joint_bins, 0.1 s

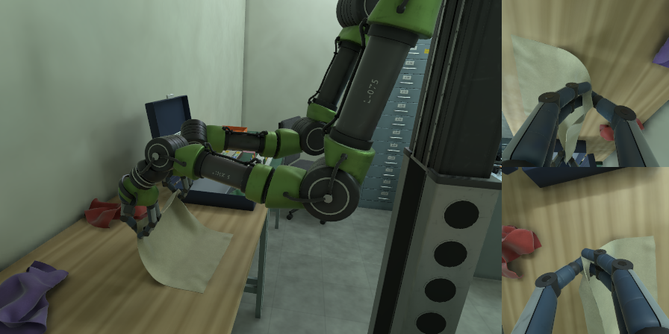R joints -24 13 84 -36 -65 -152, 586 -103 953, 5 -31 -95, -100 6 -7, 0, tips 0 -2 145, 12 3 147, -12 4 147. L joints -8 5 95 -5 -55 -159, 583 137 954, 9 -16 -98, 99 15 7, 0, tips 0 4 145, 12 -1 146, -12 -4 146. Torso joints 777. Base. Camera 209 767 1356, 16 -94 -31, -98 -18 5

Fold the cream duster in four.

130 133 119 128 132 129 0 128 128 128 128 128 128 128 128 128 129 133 119 128 131 128 0 128 128 128 128 128 128 128 128 128 128 128 128 128
